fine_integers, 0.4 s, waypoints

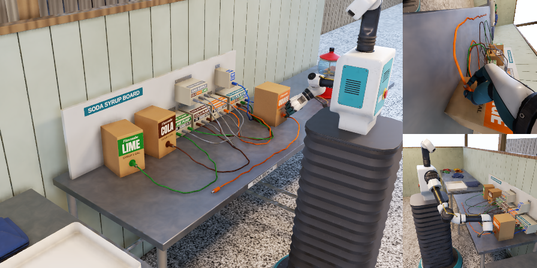R 453 -454 61, 64 -1 -77, 2 100 1, 2, tips 16 36 124, 17 60 125, 7 45 63, -10 43 56, -22 42 51. Base. Camera -432 1680 1053, 51 -74 -44, -82 -57 1
45347,-45354,6102,230,24494,-2,156,1568,3596,12380,1704,5999,12503,675,4504,6270,-999,4260,5580,-2198,4209,5071,0,0,0

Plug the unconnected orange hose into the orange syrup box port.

45601,-45304,6105,213,24437,11,0,1573,6161,11248,2060,3331,11229,672,4512,6273,-1011,4286,5575,-2131,4125,5111,17,6,11
